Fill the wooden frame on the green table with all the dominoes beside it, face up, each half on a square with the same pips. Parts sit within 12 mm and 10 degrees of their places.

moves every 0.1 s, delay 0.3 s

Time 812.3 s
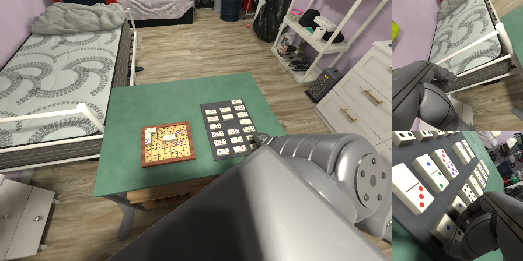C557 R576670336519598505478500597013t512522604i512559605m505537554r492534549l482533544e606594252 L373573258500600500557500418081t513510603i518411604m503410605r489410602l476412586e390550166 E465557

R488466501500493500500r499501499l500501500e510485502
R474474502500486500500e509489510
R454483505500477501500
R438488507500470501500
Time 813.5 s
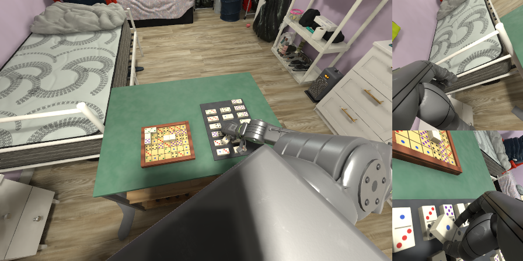C557 R533657340511598516418500557014t512522604i512559605m505537553r491535547l482535543e607587290 L373573258500600500557500418081t513510603i518411604m503410605r489410602l476412586e390550166 E465557

R430507508500464501500
R435509507500467501500
R445511506500472501500
R458511504500479501500
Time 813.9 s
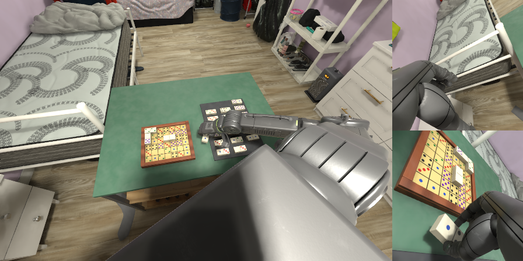C557 R505659343503598519401500511014t512522604i512559605m505537553r491535547l482535543e592593307 L373573258500600500557500418081t513510603i518411604m503410605r489410602l476412586e390550166 E465557

R475508502500487501500
hold
hold
R500499499500500501500
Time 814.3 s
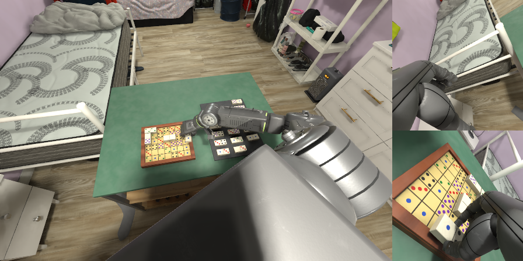C557 R489663345497598519401500483014t512522604i512559605m505537553r491535547l482535543e578600314 L373573257500600500557500418081t513510603i518411604m503410605r489410602l476412586e390550166 E465557

hold
hold
R501503500
R502506499501500501500
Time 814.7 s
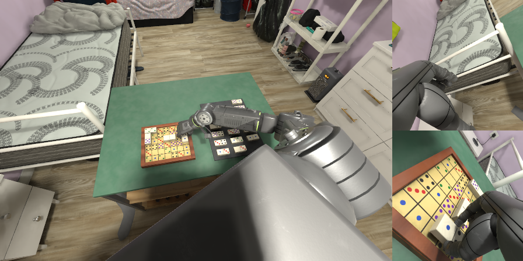C557 R488663345496598519402499482014t512522604i512559605m505537553r491535547l482535543e577600314 L373573257500600500557500418081t513510603i518411604m503410605r489410602l476412586e390550166 E465557

R502508499
R502507499t501508498i501492498
R501506500t500503499i500497499
R501504500t500499500i500501500
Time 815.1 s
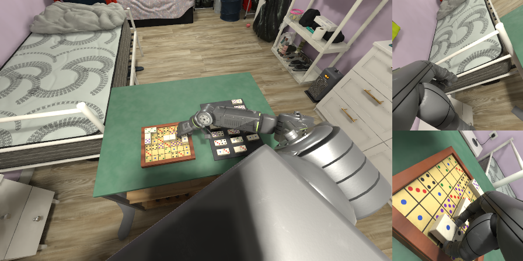C557 R488665345495598519402499482014t512522604i512559605m505537553r491535547l482535543e577601314 L373573257500600500557500418081t513510603i518411604m503410605r489410602l476412586e390550166 E465557

Rt500499500i500501500
R501501499t500498500i500502500
Rt500498500i500502500
Rt500497500i500503500
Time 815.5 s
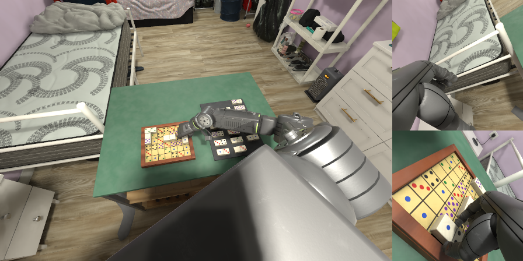C557 R488667345495598519402498482016t512520604i512560605m505537553r491535547l482535543e577601313 L373573257500600500557500418081t513510603i518411604m503410605r489410602l476412586e390550166 E465557

Rt500497500i500501500m500499503r500499502l500499502
R501497500m500499506r500499505l500499503
R501485500m500499507
R503472500500501500500m500500505l501498503
R512471500499506500500m500501503r500500502l501499503
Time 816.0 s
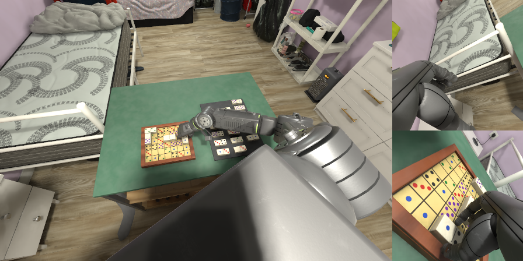C557 R488667345495598519402499482020t512517604i512563605m505537555r491535548l482534544e577602313 L373573257500600500557500418081t513510603i518411604m503410605r489410602l476412586e390550166 E465557

R527479500498513499500m500500502l501499502
R546489501497523499500m500500502r500500502
R561494502496531500500l500500501
R570497502495536501500r500500502
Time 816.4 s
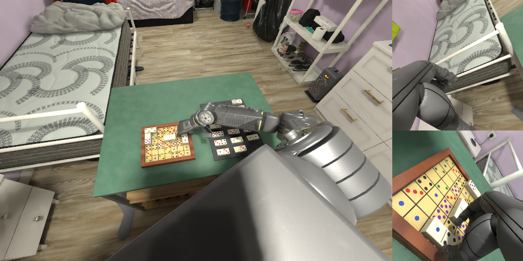C557 R490659345496598519401499485021t512516604i512563605m505536561r491534553l482533548e582597314 L373573257500600500557500418081t513510603i518411604m503410605r489410602l476412586e390550166 E465557

R573499502495537501500l500500501e545462475
R574501502495537501500e539465473
R573503503496537501500
R573505503496537502500
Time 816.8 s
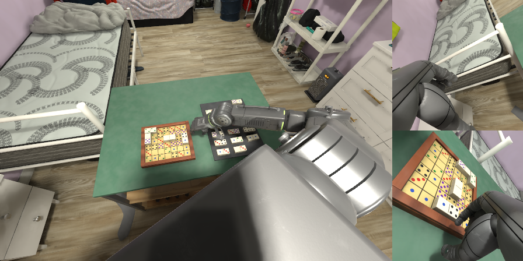C557 R514657346503599513404499527021t512516604i512563605m505536562r491534555l482532549e598585307 L373573257500600500557500418081t513510603i518411604m503410605r489410602l476412586e390550166 E465557

R574506503496538502500
R577507502496538502500
R578507502497538502500
R575510502498537502500
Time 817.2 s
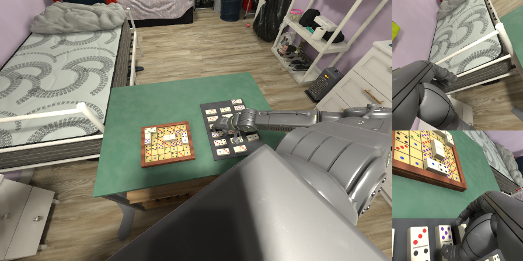C557 R535658347504600507421499561021t512516604i512563605m505536562r491534555l482532550e609577295 L373573258500600500557500418081t513510603i518411604m503410605r489410602l476412586e390550166 E465557

R569513501498534502500
R557515501499528502500
R543515500499521501500
R526511500499513501500
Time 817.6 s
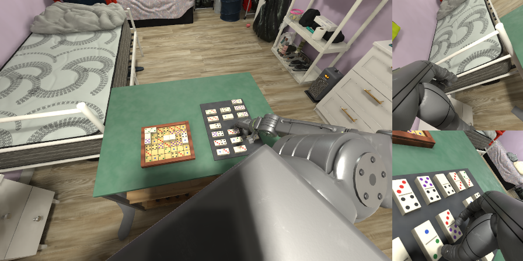C557 R563661348501600501459500591021t512516604i512563605m505536562r491534555l482532550e613580277 L373573258500600500557500418081t513510603i518411604m503410605r489410602l476412586e390550166 E465557

hold
R504502499500502500500
hold
hold
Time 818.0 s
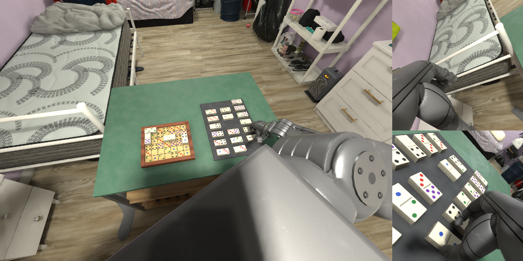C557 R574665348500600499477501597021t512516604i512563605m505536562r491534555l482532550e613583270 L373573258500600500557500418081t513510603i518411604m503410605r489410602l476412586e390550166 E465557

R500507500
R499513501t500503500i500498500
R499514501501500499500t500505500i500495500
R500510501
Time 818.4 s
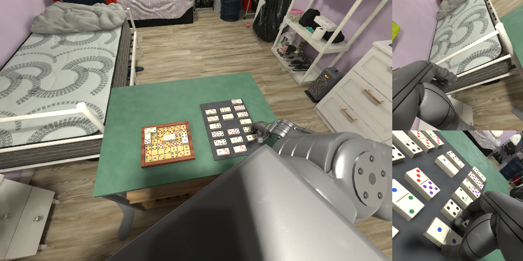C557 R575666348500600500477500597021t512516604i512563605m505536562r491534555l482532550e613584270 L373573258500600500557500418081t513510603i518411604m503410605r489410602l476412586e390550166 E465557

Rt500504500i500495500
Rt501501500i501499500
R500500499t500506499i501494499m500500499r500500499
Rt501510498i502490498m500500497r500500497l501501498
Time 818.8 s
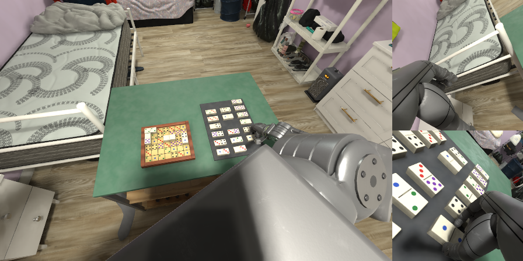C557 R574670349501600500477500597016t512520605i512559605m505536562r491534555l482532550e611587270 L373573258500600500557500418081t513510603i518411604m503410605r489410602l476412586e390550166 E465557

Rt501512497i502488497
R500497500t501513497i501488497m500500497l501500498
R500483500i501488497m500500497r500500498l501500498
R498469499t501512497r500500498e508484495
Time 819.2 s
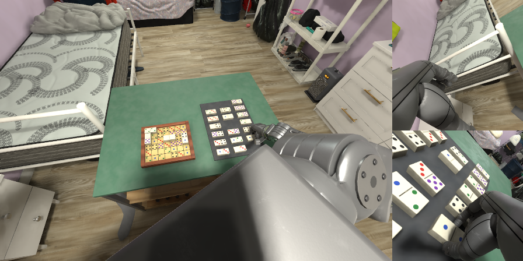C557 R574670348501600500477500597013t513521604i513558605m505536560r491534553l482533548e611587270 L373573258500600500557500418081t513510603i518411604m503410605r489410602l476412586e390550166 E465557

R488467497500494501500m500500497r500500498l500500498e506487494
R475474494500487500500e502496496
R456483491500477500500m500500497r500500498l500500498e499502504
R441488488500469500500e499498520
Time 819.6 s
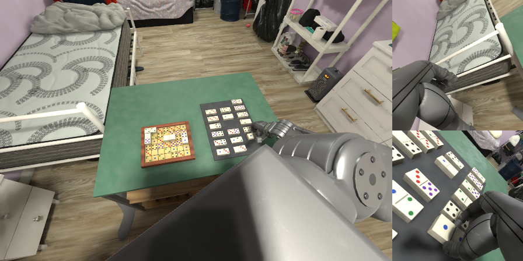C557 R572661348500600501474500597013t513521604i512558605m506536556r492534551l482533546e613584269 L373573258500600500557500418081t513510603i518411604m503410605r489410602l476412586e390550166 E465557

R432491486500464501500
R428494485500462501500m500501499r500501498l500501499
R428496484499462501500
R427498484499462501500
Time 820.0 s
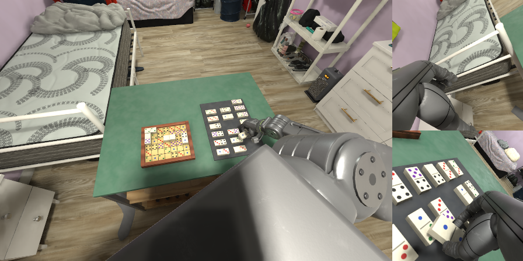C557 R552657344501600501442500581013t513521604i512558605m506536554r492534549l482533544e612583274 L373573258500600500557500418081t513510603i518411604m503410605r489410602l476412586e390550166 E465557

R429499484499463501500
R431500485500463501500e471509553
R432502486500463500500e465528538
R431504485500463501500
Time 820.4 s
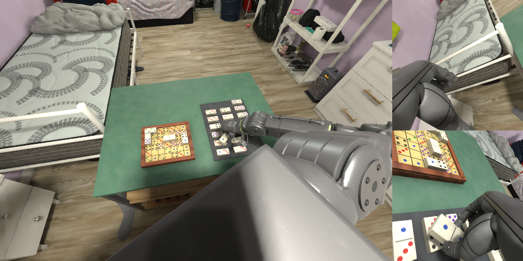C557 R530657339500600500415500553014t513521604i512558605m506537553r492535548l482534543e608580295 L373573258500600500557500418081t513510603i518411604m503410605r489410602l476412586e390550166 E465557

R432505485500464501500
R436506486500466501500
R447508489500472501500
R460509491500479501500
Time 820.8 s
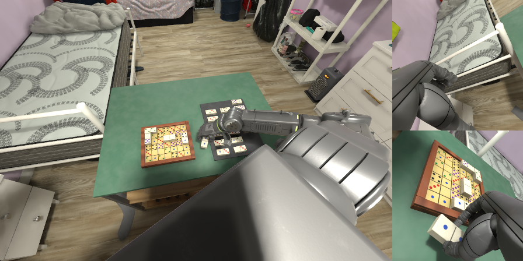C557 R507658334500600501401500512014t513521604i512558605m506537553r492535548l482534543e595591306 L373573258500600500557500418081t513510603i518411604m503410605r489410602l476412586e390550166 E465557

R477507494500487501500
R490503497
hold
hold
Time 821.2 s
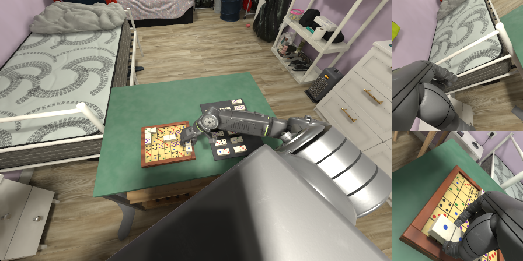C557 R491661331499600501401500484014t513521604i512558605m506537553r492535548l482534543e581601310 L373573257500600500557500418081t513510603i518411604m503410605r489410602l476412586e390550166 E465557

hold
R502502499
R502506499
R502511499
R502515499t501509498i501491498r500501499l500501500
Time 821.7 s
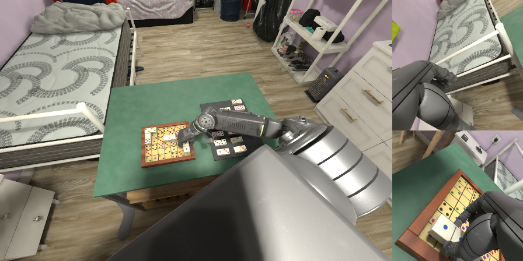C557 R490661331499600501402499482014t513521604i512558605m506537553r492535548l482534543e580602310 L373573257500600500557500418081t513510603i518411604m503410605r489410602l476412586e390550166 E465557

R501513499t500503499i500497499
R501509499t500499500i500501500r500499500l500499500
Rt500499500i500501500r500499501l500499500
Rt500498500i500502500
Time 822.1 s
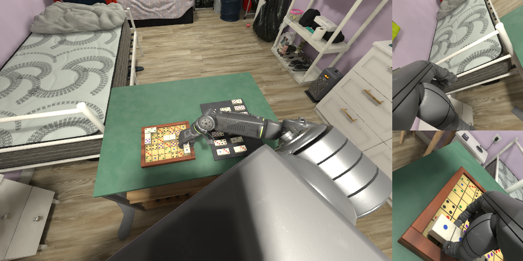C557 R491666331499600500402499482015t513521604i512558605m506537553r492536547l482535543e580603309 L373573257500600500557500418081t513510603i518411604m503410605r489410602l476412586e390550166 E465557

Rt500498500i500502500
Rt500497500i500503500
Rt500497500i500502500m500499503r500500502l500500502
R501497500m500499506r500500503l501499503
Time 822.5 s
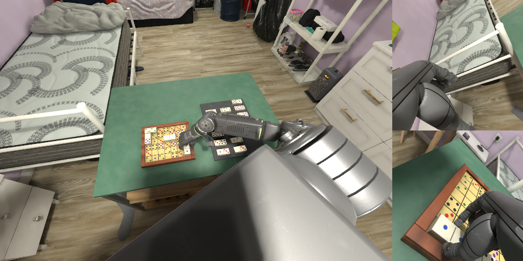C557 R491667331499600501402499482019t512518604i512561605m506537553r492535548l481534543e579604309 L373573257500600500557500418081t513510603i518411604m503410605r489410602l476412586e390550166 E465557

R501485500m500499506
R502473500500501500500m500500505r500499505l501500504
R511472501502507500500m500501504l500500503
R523479503504516500500
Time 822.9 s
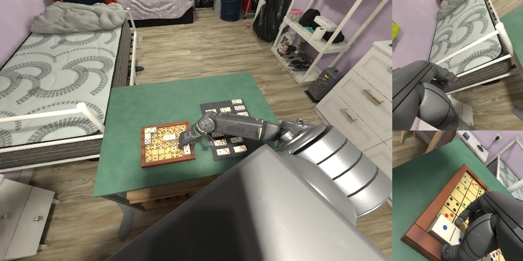C557 R491666331499600501402499482021t512516604i512563605m506536558r492535551l482533546e580603309 L373573257500600500557500418081t513510603i518411604m503410605r489410602l476412586e390550166 E465557

R540489507507528499500r500500502l500500502
R552494509509537499500e545478471
R559498510510542498500e542485459
R560500511510544497500e534498448
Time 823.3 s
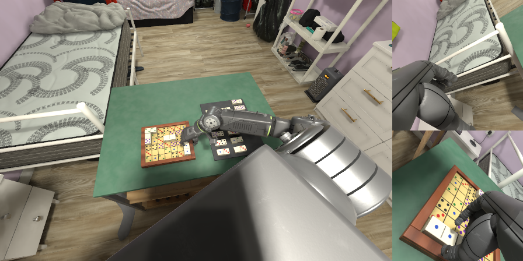C557 R498658332500600505400500499022t512516604i512563605m506537562r492534555l482533549e589597308 L373573257500600500557500418081t513510603i518411604m503410605r489410602l476412586e390550166 E465557

R561503512511544495500
R562505513510545494500
R563507514510546492500
R563509514508546491500
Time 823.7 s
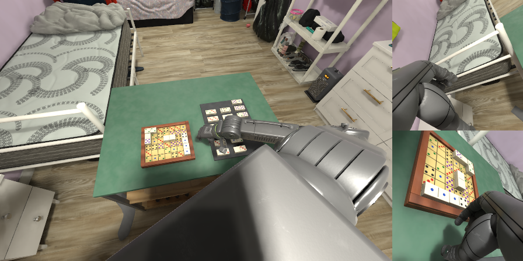C557 R517658336508599514412500547022t512516604i512563605m506537562r492534556l482533550e601594292 L373573258500600500557500418081t513510603i518411604m503410605r489410602l476412586e390550166 E465557

R561512512507544490500
R556515511505540490500
R545516509503533491500
R534516507502526493500
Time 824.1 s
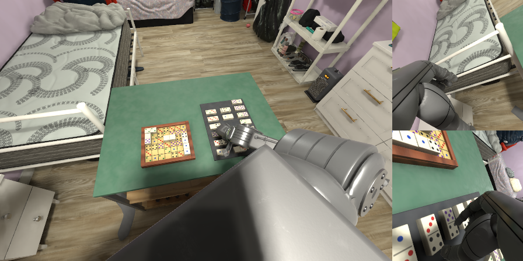C557 R539660342524596515448500585022t512516604i512563605m506537562r492534556l482533550e601602273 L373573258500600500557500418081t513510603i518411604m503410605r489410602l476412586e390550166 E465557

R520511504501516495500
R510507500
R503502499
hold
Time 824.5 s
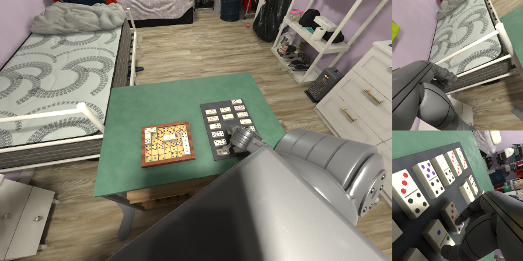C557 R552665345536593508479500598022t512516604i512563605m506537562r492534556l482533550e594609266 L373573258500600500557500418081t513510603i518411604m503410605r489410602l476412586e390550166 E465557

hold
R500508500
R499515500t500503500i500497500
R499515500t500505500i500495500
R500510500t500505500
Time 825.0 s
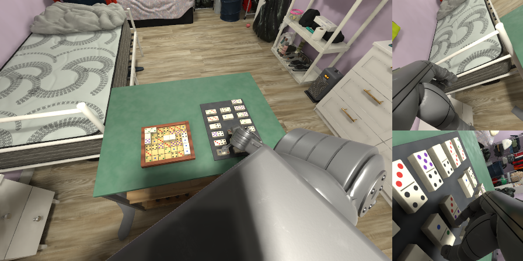C557 R553666344537593507481500598022t512516604i512563605m506537562r492534556l482533550e593610266 L373573258500600500557500418081t513510603i518411604m503410605r489410602l476412586e390550166 E465557

Rt500504500i500495500
Rt501501500i501498500
Rt501505499i501494499m500500499r500500499l500500499
Rt501510497i502490497m500500497r500500497l500500498
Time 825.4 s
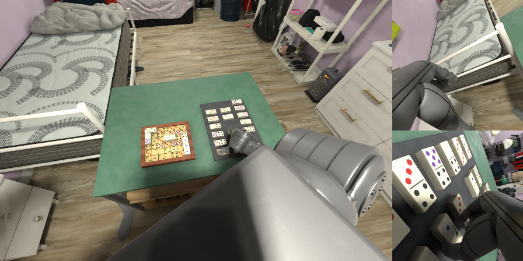C557 R553670345537593507481500598016t512520605i512559605m506537562r492534556l482533550e592612265 L373573258500600500557500418081t513510603i518411604m503410605r489410602l476412586e390550166 E465557

Rt501512497i501488497l501500498
R501498500t501512497m500500497r500500497l501500498
R501483499m500500497l501500498e508494504
R500469499500499500500r500500498e513489506
R493467498500493500500m500500497r500500498l500500498
R486476497500484500500
